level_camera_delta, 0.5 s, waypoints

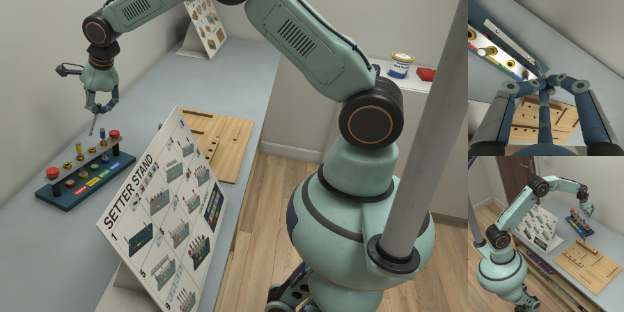R -328 511 941, -22 96 19, 22 -14 96, 7, tips 0 -8 143, 12 4 145, -13 4 145. Base. Camera 688, 6 56 83, 99 -10 0

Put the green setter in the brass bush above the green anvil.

R498470438529478472493t500501500i490498495m510499496 B500500500
